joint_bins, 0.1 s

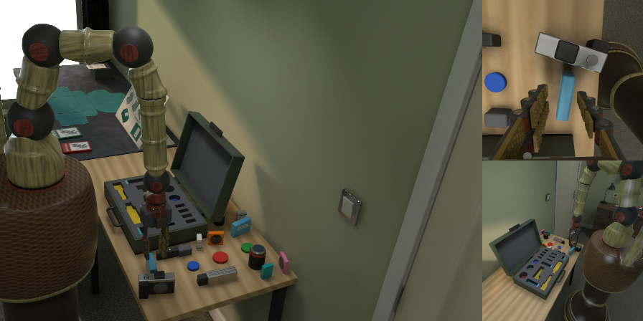R joints 33 15 60 100 -5 4 66, 333 -197 116, 0 -1 -100, -100 8 0, 42. Torso joints 438. Base. Camera -272 -1370 1209, 54 69 -48, 82 -57 10

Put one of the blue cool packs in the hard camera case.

126 126 132 126 127 127 142 81 128 128 128 128
